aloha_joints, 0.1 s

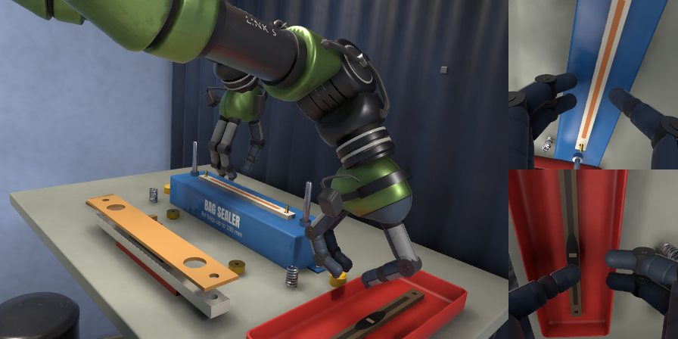R joints 3 7 69 -39 -73 -88, 492 -303 59, -1 4 -100, -10 99 4, 20, tips 0 -19 129, 12 18 130, -12 18 131. L joints -28 16 65 -27 -52 -134, 562 4 112, -4 0 -100, 99 13 -4, 30, tips 0 24 145, 12 -23 146, -12 -23 146. Torso joints 835. Base. Camera 83 -554 313, 66 71 -26, 74 -67 7
[-0.491, 0.287, 1.131, -0.464, -0.913, -2.331, 0.24, 0.000, 0.024, 0.145, 0.012, -0.023, 0.146, -0.012, -0.023, 0.146, 0.049, 0.120, 1.197, -0.682, -1.279, -1.529, 0.16, 0.000, -0.019, 0.129, 0.012, 0.018, 0.130, -0.012, 0.018, 0.131, 0.835, 0.000, 0.000, 0.000]

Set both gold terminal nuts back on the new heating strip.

[-0.492, 0.240, 1.220, -0.586, -1.119, -2.018, 0.26, 0.000, 0.025, 0.145, 0.012, -0.025, 0.146, -0.012, -0.024, 0.146, -0.056, 0.043, 1.355, -0.665, -1.286, -1.660, 0.16, 0.000, -0.019, 0.129, 0.012, 0.018, 0.130, -0.012, 0.018, 0.131, 0.835, 0.000, 0.000, 0.000]
